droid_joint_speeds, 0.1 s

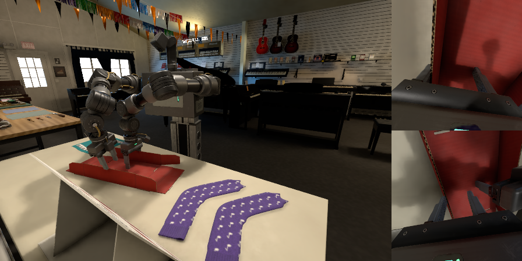R joints 100 -10 -126 51 -73 43 58, 571 -42 881, -24 -1 -97, -97 -3 24, 49. L joints 96 -9 -116 95 -63 2 105, 436 -38 814, 3 0 -100, 100 3 3, 80. Torso joints 689. Base. Camera 1098 591 1254, -88 -37 -30, -38 92 -2

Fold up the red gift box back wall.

[-0.01, -0.09, -0.17, -0.08, -0.04, 0.27, -0.13, 0.55, 0.00, 0.00, 0.00, -0.01, 0.00, 0.00, 0.00, 0.29, 0.000, 0.000, 0.000, 0.00]
